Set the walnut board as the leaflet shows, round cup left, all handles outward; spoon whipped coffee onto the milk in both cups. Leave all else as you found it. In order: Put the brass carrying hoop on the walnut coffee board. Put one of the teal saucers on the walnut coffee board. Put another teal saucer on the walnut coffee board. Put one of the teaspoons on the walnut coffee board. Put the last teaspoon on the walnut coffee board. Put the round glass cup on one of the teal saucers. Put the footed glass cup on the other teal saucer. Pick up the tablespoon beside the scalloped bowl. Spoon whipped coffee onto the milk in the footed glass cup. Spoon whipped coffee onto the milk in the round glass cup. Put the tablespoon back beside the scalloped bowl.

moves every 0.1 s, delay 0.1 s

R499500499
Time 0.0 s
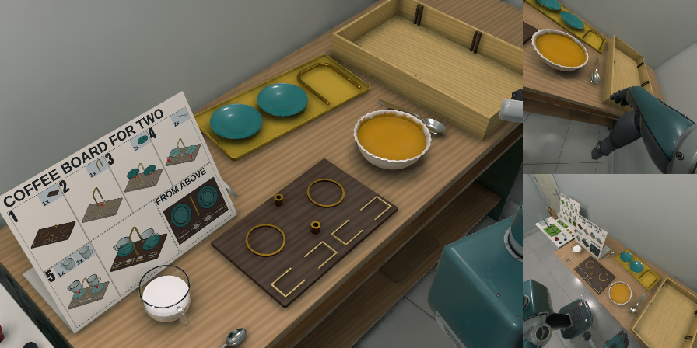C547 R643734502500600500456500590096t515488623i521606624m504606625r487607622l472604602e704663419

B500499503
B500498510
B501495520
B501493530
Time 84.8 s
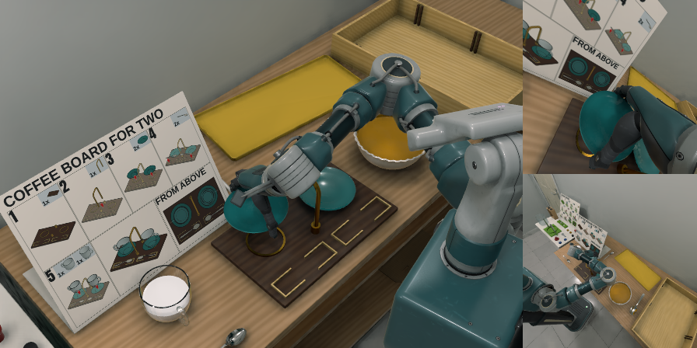C547 R495751456500600501446499584096t516477617i521619617m504615620r488614618l472608599e563702497

R509531492500499500500
R505522495
R502511498
Rm500495501r501493502
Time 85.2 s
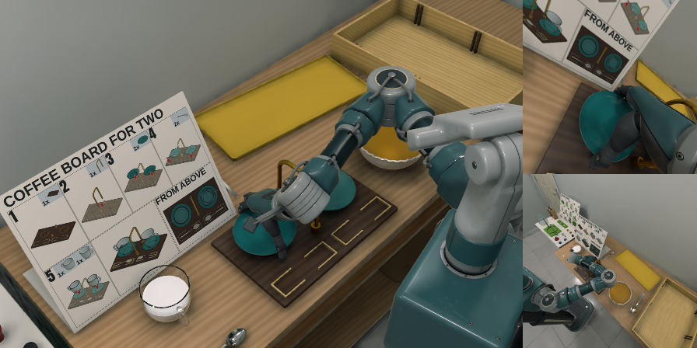C547 R498763453499600500445499583096t516477617i521619617m504615620r488614618l472608599e563710497

hold
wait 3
Rt496506501i500489504r502495502
hold
hold
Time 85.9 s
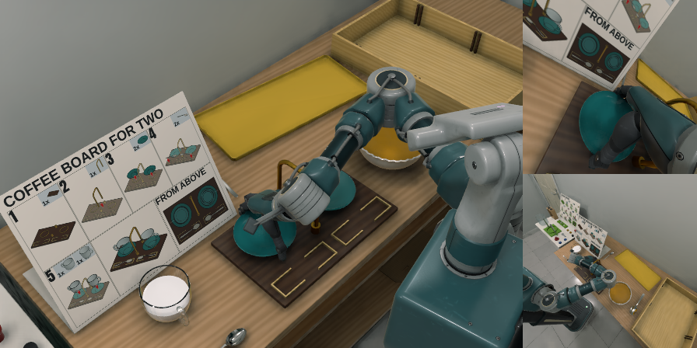C547 R498764453500600500445499583096t517477617i521619617m504614620r488613618l472608599e564710497

R501502497i499488505r502492503
R501505497
R501507497
R501506498
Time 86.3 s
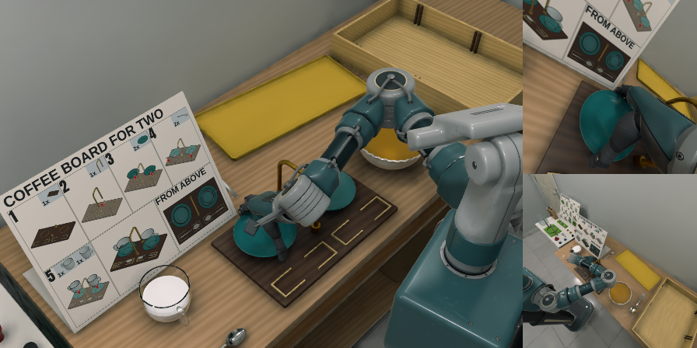C547 R498765453500600500445499583096t517478617i521620616m504615620r488614618l472608599e563711497

hold
hold
hold
R500499499t498502502i500494503m500497501r501496502
Rt501500500i500500501m500500501r500500501e501495501
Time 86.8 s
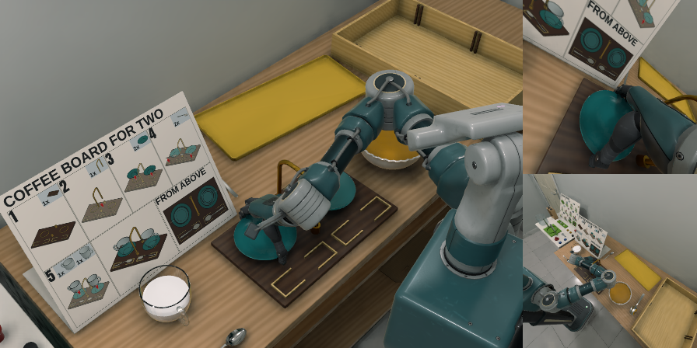C547 R498767453500600500445499583096t517478617i521620616m504615620r488614618l472608599e563712497

Rt497500499i500501499m500501499r500501499l500501499
Rt500500499i500502498m500502498r500502498l500502499
R500499498t500498499i500501498m500502498r500502498l500503498
Rt499497498i500502498m500502498r500502498l500503498
